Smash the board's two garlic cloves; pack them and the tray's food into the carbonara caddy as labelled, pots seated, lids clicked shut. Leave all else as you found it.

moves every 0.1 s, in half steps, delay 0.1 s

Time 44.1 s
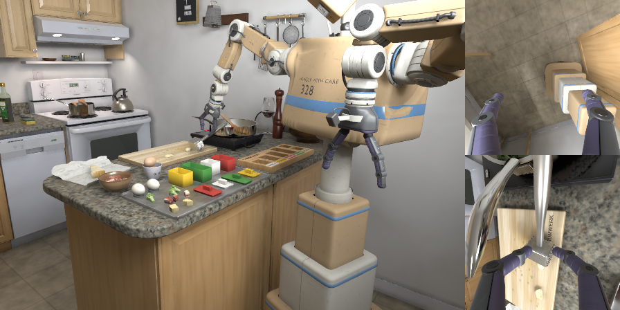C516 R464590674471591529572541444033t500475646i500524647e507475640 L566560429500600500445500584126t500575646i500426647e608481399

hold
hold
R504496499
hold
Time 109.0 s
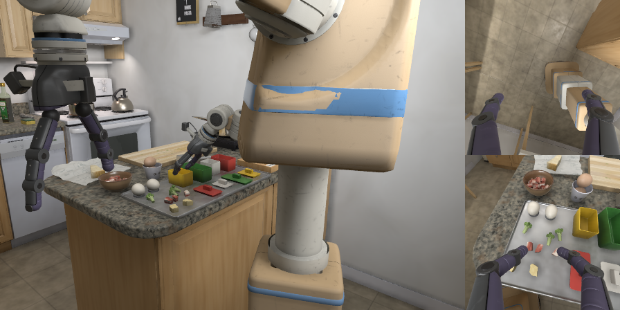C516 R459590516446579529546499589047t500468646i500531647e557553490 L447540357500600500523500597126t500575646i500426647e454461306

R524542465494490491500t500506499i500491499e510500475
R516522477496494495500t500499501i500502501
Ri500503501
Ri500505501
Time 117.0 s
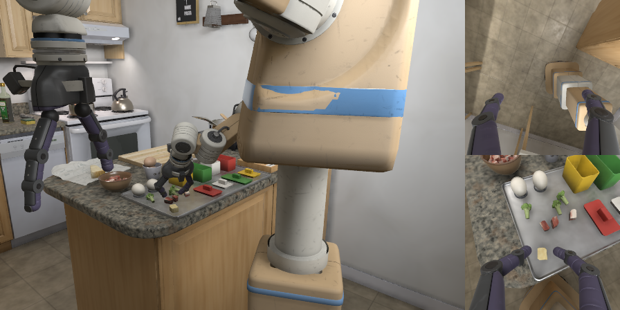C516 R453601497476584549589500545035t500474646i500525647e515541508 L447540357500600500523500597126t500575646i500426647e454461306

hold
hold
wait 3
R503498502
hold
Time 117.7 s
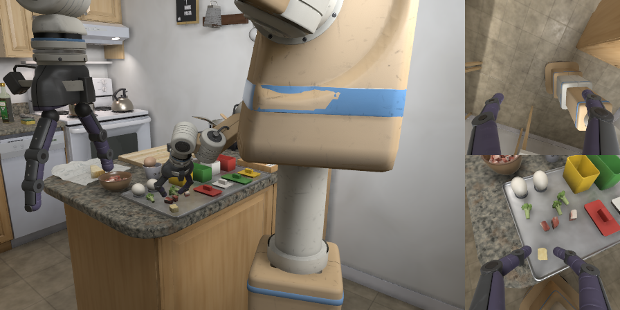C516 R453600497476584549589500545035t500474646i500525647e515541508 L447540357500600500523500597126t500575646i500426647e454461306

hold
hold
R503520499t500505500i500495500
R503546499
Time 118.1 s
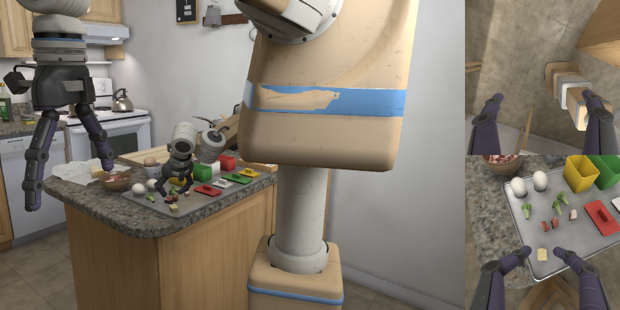C516 R453601497475584549589500545035t500474646i500525647e516541508 L447540357500600500523500597126t500575646i500426647e454461306

R506558499i500495500
R506550499t500505500i500495500
R504530501t500505500i500495500
Ri500495500
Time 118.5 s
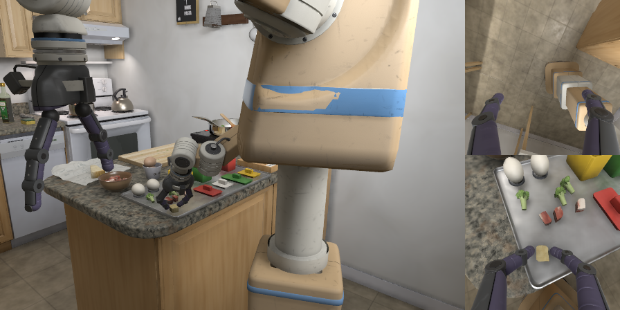C516 R454612497476584549589499545021t500481646i500519647e521547499 L447540357500600500523500597126t500575646i500426647e454461306

Rt500505500i500495500
Rt500502499i500496498
Rt500505498i500492497
R503496499t500508496i500487494
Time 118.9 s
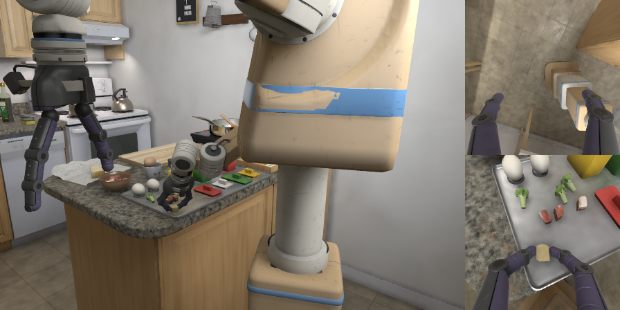C516 R454613497476584549589500545018t500482646i500517647e521547499 L447540357500600500523500597126t500575646i500426647e454461306

R502484501
R502466501t500509497
R501444506502498501500i500488496
R503430514502496501500
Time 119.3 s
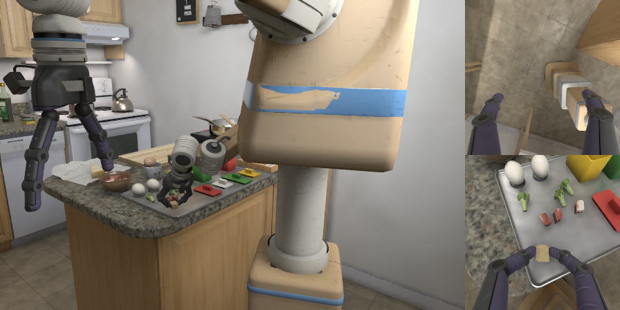C516 R453606498475584549589500546016t500483646i500516646e519544504 L447540357500600500523500597126t500575646i500426647e454461306

R504428537500494500500
R503434563498492499500
R500458585498492499500
R499484599500492500500
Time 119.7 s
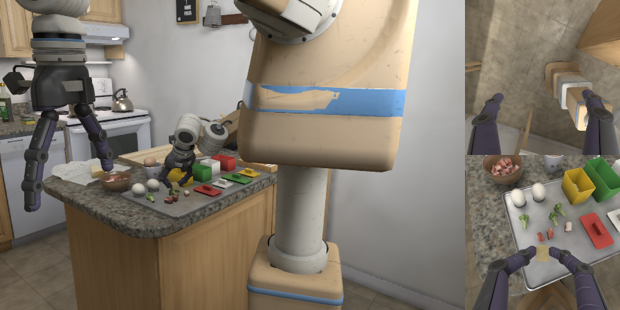C516 R453595506473584547587500550016t500483646i500517646e519539514 L447540357500600500523500597126t500575646i500426647e454461306

R499496607502492501500
R500498609502492501500
R501500610503492499500
R503502612503494499500
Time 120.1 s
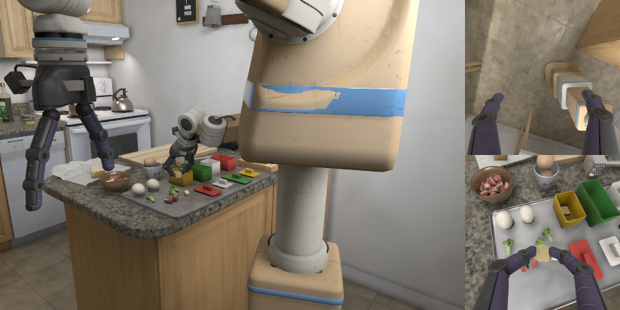C516 R452594531470584545583500556016t500483646i500517646e534548507 L447540357500600500523500597126t500575646i500426647e454461306

R503504609503494502500
R503508602502494501500
R504516583502494501500
R502522560502494501500e480498494
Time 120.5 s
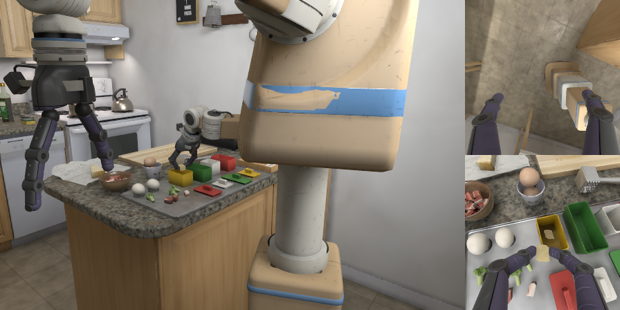C516 R452596552468584544581500559016t500483646i500517646e532550499 L447540357500600500523500597126t500575646i500426647e454461306

R501516530e490498500
Re493498503
hold
hold
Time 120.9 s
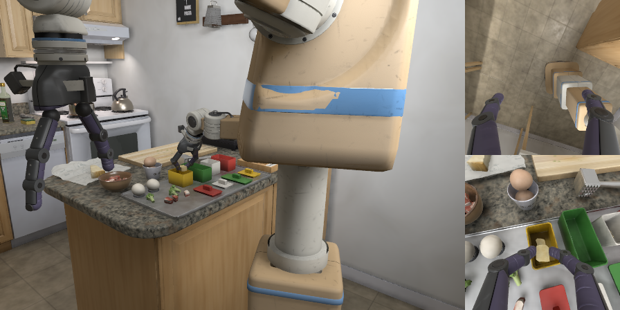C516 R452598556467584544580500560016t500483646i500517646e532550499 L447540357500600500523500597126t500575646i500426647e454461306

R501498498
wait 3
R503496499t500504499i500494498
R503494499t500501500i500499500
Rt500498500i500502500
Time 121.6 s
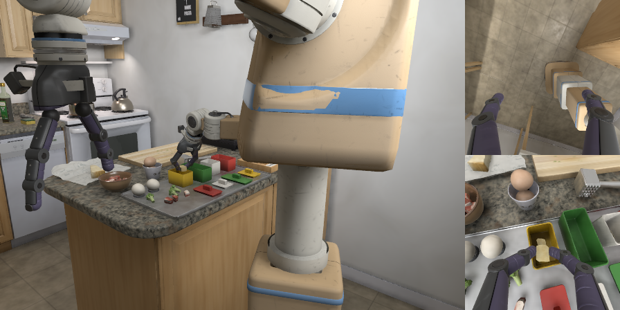C516 R452598556467584544580500560017t500483646i500517646e532550499 L447540357500600500523500597126t500575646i500426647e454461306

R503492495t500496500i500504500
R508488478500502500500t500493500i500506500
R515484457500504500500t500494500i500506500
R523484431500506500500i500504500
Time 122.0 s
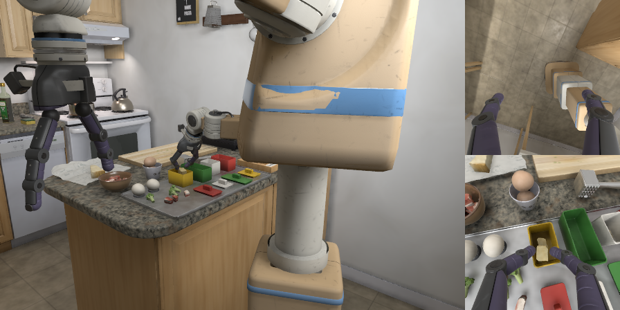C516 R453597553468584544580500559027t500478646i500521646e534551499 L447540357500600500523500597126t500575646i500426647e454461306

R528490414498508499500
R528502410497508501500e527492538
R524514419497508501500
R522524433498506499500
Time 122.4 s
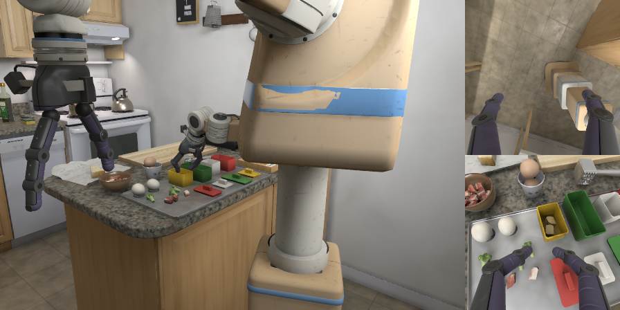C516 R458596537469584545583501555032t500475646i500524646e541549506 L447540357500600500523500597126t500575646i500426647e454461306

R517524451498506499500
R511514474
R504504491
R504498498
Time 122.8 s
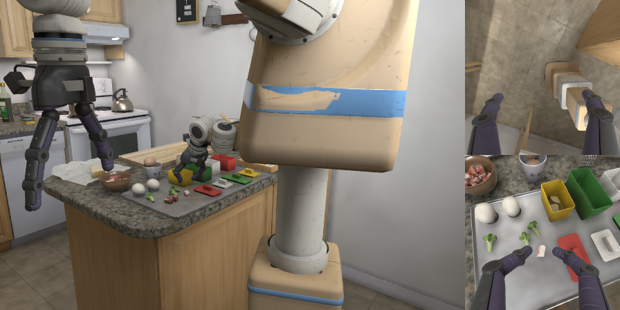C516 R461600528471584546585501553032t500475646i500524646e541549508 L447540357500600500523500597126t500575646i500426647e454461306

hold
hold
hold
hold
R499524497503500499500t500505500i500495500
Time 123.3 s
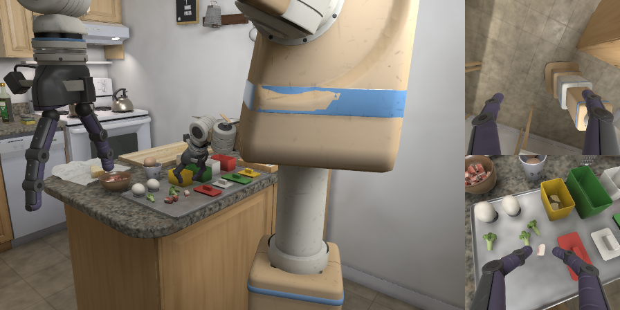C516 R461600528471584546585501553032t500475646i500524646e541549507 L447540357500600500523500597126t500575646i500426647e454461306

R499548497
R499558497t500505500
R501552498t500505500i500495500
R504532498t500505500i500495500
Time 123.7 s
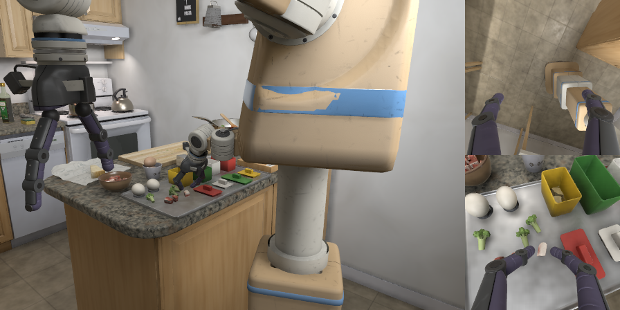C516 R460610528472584547585499552023t500480646i500520646e541552499 L447540357500600500523500597126t500575646i500426647e454461306

Rt500505500
Rt500505500i500495500
Rt500505500i500495500
Rt500502499i500496499
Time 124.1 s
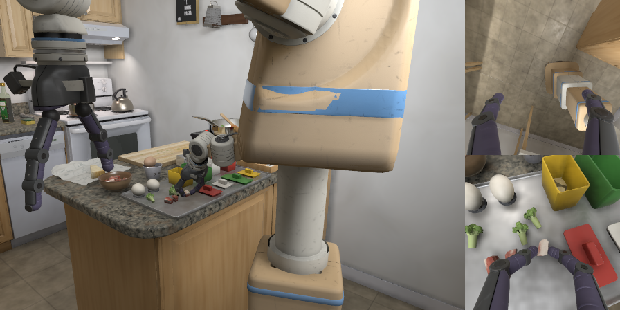C516 R461613528472584547585500553014t500485646i500516647e541552498 L447540357500600500523500597126t500575646i500426647e454461306

R502496501t500505497i500491496
R502484501t500508496i500486494
R502468501500498500500i500488494
R502446504t500509497i500487495e499486536
